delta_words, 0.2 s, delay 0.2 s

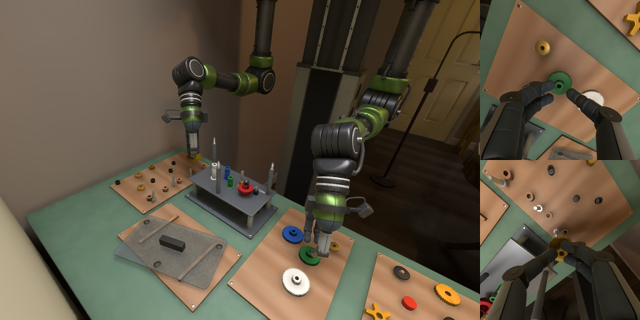R -128 358 609, -1 100 0, -23 -1 97, 6, tips 0 -12 145, 12 10 146, -12 12 146. L 190 411 317, 0 100 1, -14 1 -99, 18, tips 0 18 145, 12 -16 146, -12 -16 146. Base. Camera 459, 3 53 85, 100 -6 0

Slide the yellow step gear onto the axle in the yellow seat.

R right 41 up 39 near 56 ccw 21 close 6t500513494i500490496m500489496 L right 0 open 1t500500500i500500500m500500500
